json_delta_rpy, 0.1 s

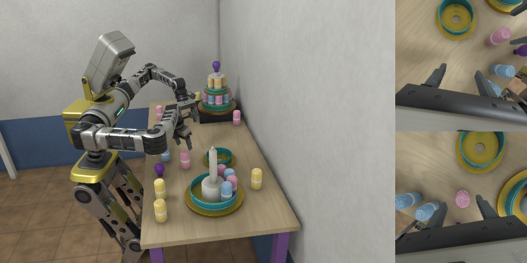R 379 68 933, 14 21 -97, 83 -56 0, 68. L 373 259 961, 25 -28 -93, -75 -66 0, 68. Base. Camera 651 -1176 1707, -14 86 -48, 99 14 -5

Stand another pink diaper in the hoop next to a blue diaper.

{"right": {"position": {"x": 0.2, "y": 0.1, "z": -1.1}}}
